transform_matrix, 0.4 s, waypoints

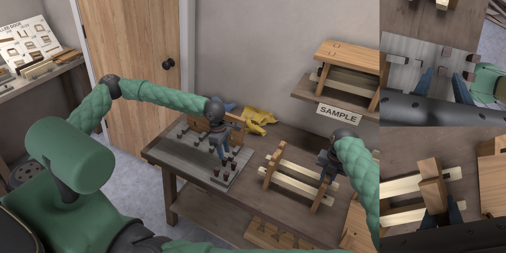R 743 -552 122, 0 0 -100, 0 -100 0, 20. L 668 -150 111, -1 -29 -96, -100 0 1, 40. Base. Camera -152 -512 989, 64 42 -64, 55 -84 0
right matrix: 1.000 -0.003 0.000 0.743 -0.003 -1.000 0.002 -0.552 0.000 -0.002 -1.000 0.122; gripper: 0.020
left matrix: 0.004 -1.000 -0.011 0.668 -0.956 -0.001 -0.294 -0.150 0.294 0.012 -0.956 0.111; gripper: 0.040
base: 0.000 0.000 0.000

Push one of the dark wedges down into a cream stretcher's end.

right matrix: 1.000 -0.003 0.002 0.743 -0.003 -1.000 0.009 -0.552 0.002 -0.009 -1.000 0.120; gripper: 0.000
left matrix: 0.006 -1.000 -0.011 0.668 -0.956 -0.002 -0.294 -0.150 0.294 0.012 -0.956 0.076
base: 0.000 -0.001 0.001
